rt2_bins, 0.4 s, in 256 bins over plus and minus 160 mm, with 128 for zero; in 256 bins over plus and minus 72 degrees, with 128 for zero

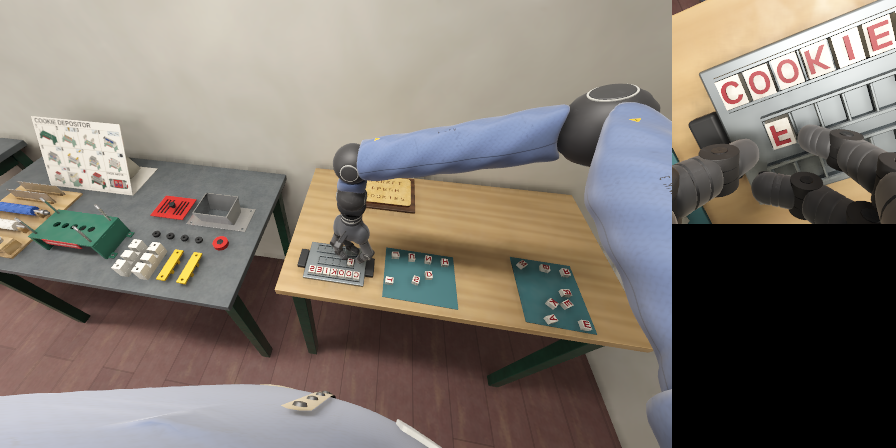R 608 148 57, 1 -4 -100, 24 97 -3, 12, tips 0 -30 176, 15 20 179, -15 -11 160. Base. Camera 131 25 801, 60 22 -77, 34 -94 0

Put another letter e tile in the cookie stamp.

0 131 72 150 128 129 129 235 128 128 128 128 128 128 128 128 128 128 128 128
